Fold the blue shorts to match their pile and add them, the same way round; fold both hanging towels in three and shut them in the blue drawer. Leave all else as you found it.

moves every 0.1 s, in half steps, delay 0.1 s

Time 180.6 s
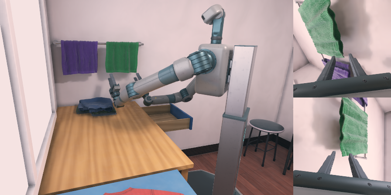C516 R477572680459433563536425444049e587609657 L423572660463433565467575558048e484574551

R483462532 L484462529
R489460522 L490458519
R495460507e489484517 L496456509
R501460497 L501460497
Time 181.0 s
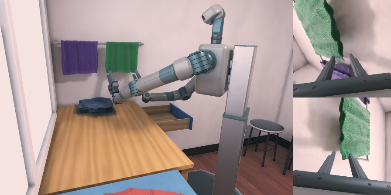C516 R474567685459433563536425444049e584606660 L420566665464433565466574558051e486571559

R502468495 L503466494
R503478496 L503478494
hold
hold
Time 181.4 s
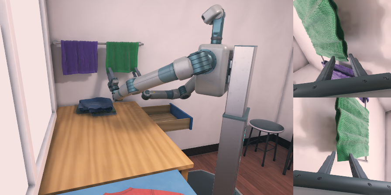C516 R473562685459433563536425444049e584604662 L420561665463433564467574558051e482568555

hold
hold
hold
hold
